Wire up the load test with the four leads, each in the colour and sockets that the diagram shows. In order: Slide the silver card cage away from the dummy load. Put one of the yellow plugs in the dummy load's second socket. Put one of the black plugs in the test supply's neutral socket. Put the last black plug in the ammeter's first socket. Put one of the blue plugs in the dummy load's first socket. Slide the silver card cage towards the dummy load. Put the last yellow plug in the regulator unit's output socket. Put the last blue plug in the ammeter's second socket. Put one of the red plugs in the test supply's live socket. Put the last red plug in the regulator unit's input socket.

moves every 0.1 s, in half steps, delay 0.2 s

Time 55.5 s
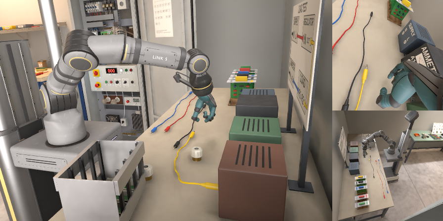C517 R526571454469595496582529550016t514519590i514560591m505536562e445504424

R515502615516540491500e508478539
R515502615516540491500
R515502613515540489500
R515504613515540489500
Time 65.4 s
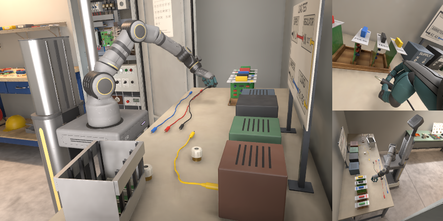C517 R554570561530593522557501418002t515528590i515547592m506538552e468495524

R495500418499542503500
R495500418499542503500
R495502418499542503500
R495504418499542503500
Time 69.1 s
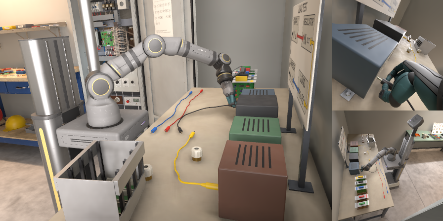C517 R567577501530594488463500407002t515528590i515547592m506538552e487511515

R524500488t503518489i504483488
R524500488t504520487i505481486
R518500490t504522486i505480484
R514500491t505523485i506479483
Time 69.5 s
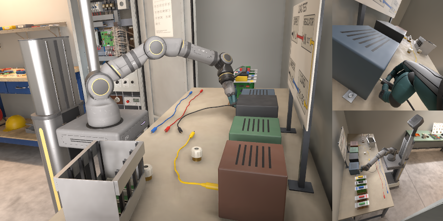C517 R569577500530595488463500407002t514528590i515547592m506538552e489514515

R510500493502498499500
hold
hold
R506500494500500500500
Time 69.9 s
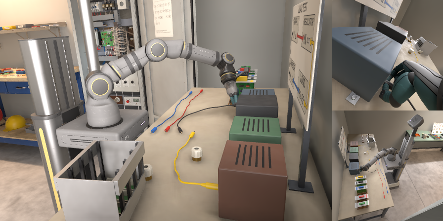C517 R571577499530595488463500407002t514528590i515547592m506538553e489515514

R505500494
R499500498
R494500500
R494500500
Rt504521486i505480484
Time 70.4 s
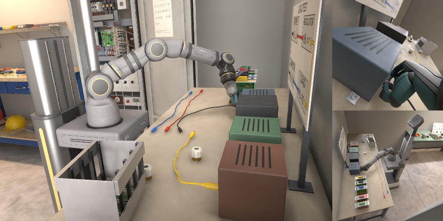C517 R570577499531594488463500407002t514528590i515547592m506538553e489514514

Rt503522485
Rt503523484i505479483
hold
Rt503518489i504483488
R496498499t501507497i501493497
R496494499t500499500i499500500
R492482501t500499500i500501500
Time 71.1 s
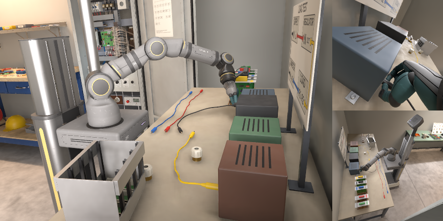C517 R570577499530595488463500407002t516528590i515547592m506538553e489514515

R487468504t500498499i500502499
R473444508t500498499i500502499
R460432513t499495500i499507500m500499502
R447428517t499491501i499511500m500499505
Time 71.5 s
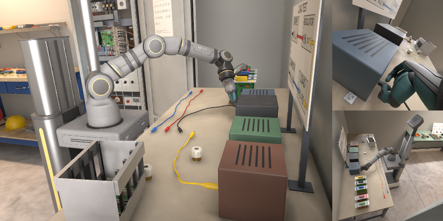C517 R568572500531595488463500407006t516525590i515549591m506538553e486510515

R440438521t499495501m500498506
R445452518m500499506
R458466513t499500500m500500505e468464491
R477482505
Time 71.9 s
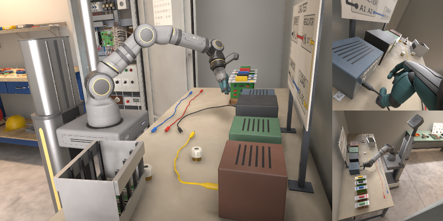C517 R558561504531594488463500407016t515519591i514560592m506536559e477498515

R490492501
hold
hold
hold
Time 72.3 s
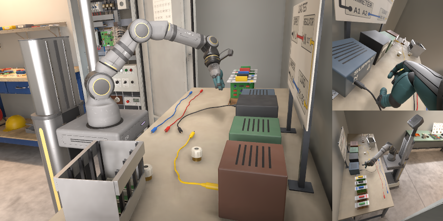C517 R555559505531594488463500407017t514519591i514560592m506537562e475496514

B500499500
B499493500
B498483500
B498470500
B497458500
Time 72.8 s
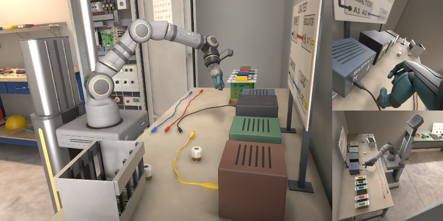C517 R554559503530595488463500407017t514519591i514560592m506537562e474496511

B496448500
B495441500
B494437500
B494435500
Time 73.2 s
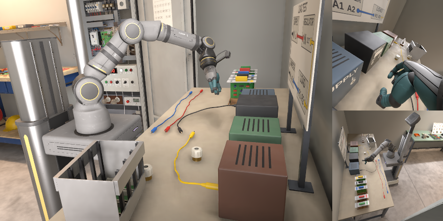C517 R545559483530595488463500407017t514519591i514560592m506537562e465496492

B495436500
B495439500
B495446500
B496455501
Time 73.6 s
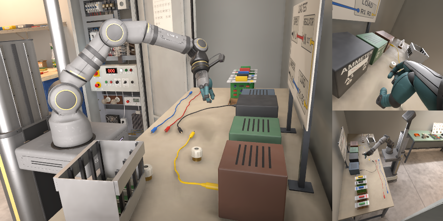C517 R534559458530595488463500407017t514519591i514560592m506537562e454496467

B497465501
B498477500
B499490500
hold
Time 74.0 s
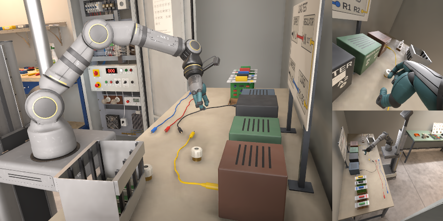C517 R527559444531595488463500407017t514519591i514560592m506537562e448496453

hold
hold
hold
hold
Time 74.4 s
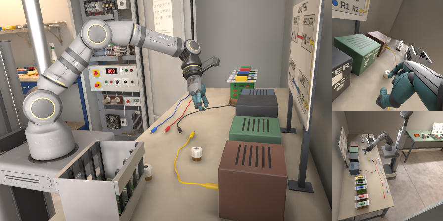C517 R527559444530595488463500407017t514519591i514560592m506537562e447496453

R499500498
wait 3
R498500501501494502500
R495502504502486506500
R492504507501476510500
R490506509502468512500
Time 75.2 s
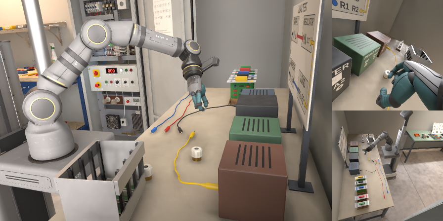C517 R527559444530595489465500406017t514519591i514560592m506537562e447495452

R491506511502462514500
R489508512501460516500
R489508512501460516500
R487508512501460516500
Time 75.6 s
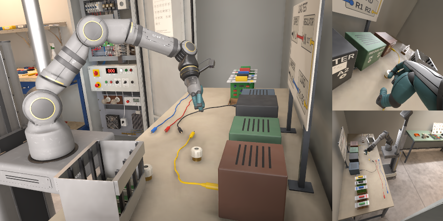C517 R525560447524597495485499401017t514519591i514560592m506537562e444492451

R489506512500460515500
R488506514500460515500
R488508516498460515500
R488510516497460516500
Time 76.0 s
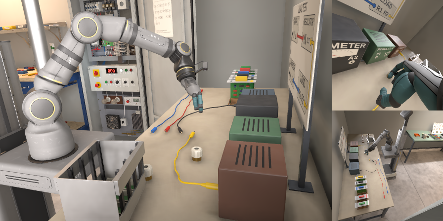C517 R523562449515599500510499401017t514519591i514560592m506537562e441489450

R486510517497460516500
R486510517497460516500
R486508517494460514500
R486510517494460514500
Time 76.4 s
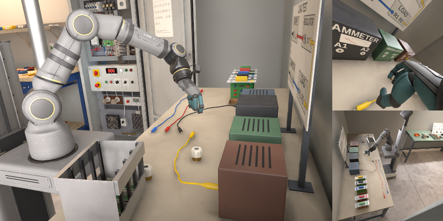C517 R520564453505600501535499406017t514519591i514560592m506537562e438488449

R487510519493460513500
R486510517492460513500
R487510519489460512500
R487510519489460512500
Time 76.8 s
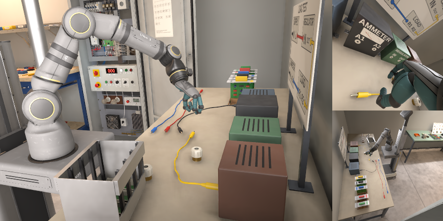C517 R518566456496600497557499418017t514519591i514560592m506537562e436486448

R485510519489462512500
R485510519488460510500
R485510519488460510500
R487510519488460508500
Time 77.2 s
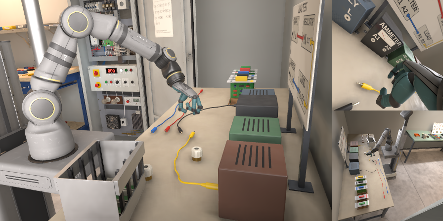C517 R515568460491599488576499435017t514519591i514560592m506537562e435486448

R486508517488460508500
R486508517487460506500
R486508517485460505500
R486510517485460505500
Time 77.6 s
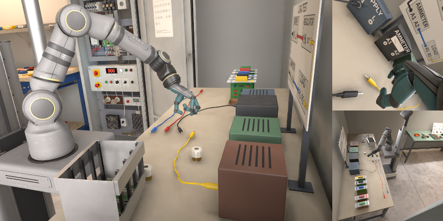C517 R512569463490597477590499456017t514519591i514560592m506537562e433485448

R486510517485460505500
R486508517487460504500
R486508515486462502500
R485508513486464502500
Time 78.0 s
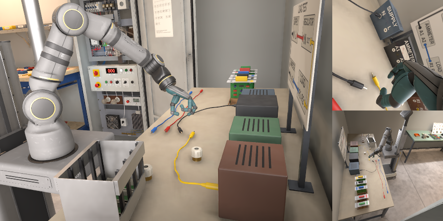C517 R510571466494594466598499480017t514519591i514560592m506537562e431484448

R489508512489470504500
R492504509492478502500
hold
R498500501
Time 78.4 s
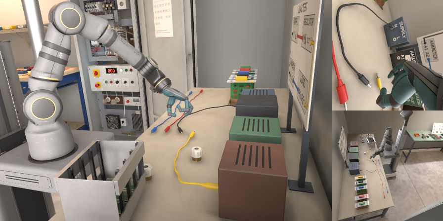C517 R508573468501591458600500501017t514519591i514560592m506537562e429483448

hold
hold
R500516500500496500500
R501536504500490500500
R501558508500484500500
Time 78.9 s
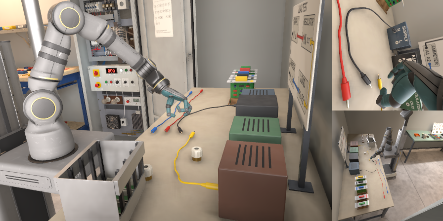C517 R508573469502590457600500505017t514519591i514560592m506537562e429483448

R501568510500484500500
R500564506500488500500
R501552502
R500530500500496500500
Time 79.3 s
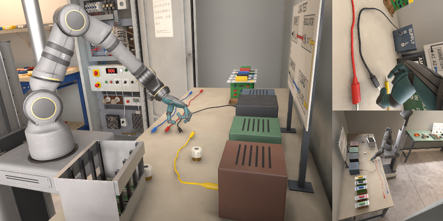C517 R508583471506590457599500513017t514519591i514560592m506537562e434486452

hold
hold
hold
Rt501505500i500495500
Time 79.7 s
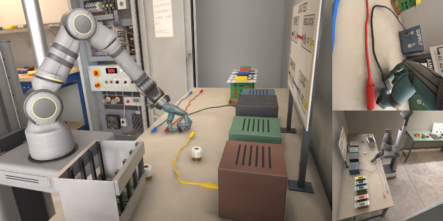C517 R508588471507590457599500516017t514519590i514560591m506537562e436487453

hold
hold
Ri500496501
Ri500496501
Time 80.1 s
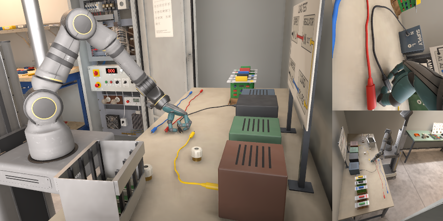C517 R508588471507590457599500516010t514523590i514556591m506537562e436487453

Rt500502500i500496500
Rt500503500i500495500
Rt500503500
Rt500503500i500496500
Rt500499500i500501500
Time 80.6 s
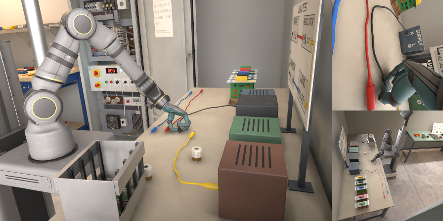C517 R508588471507590457599500516005t514526590i515551591m506537562e436487453

Rt501507496i501492496m500500499
Rt502516491i503485490m500500497
Rt504522486i505480485
Rt503521487i504481486m500500497
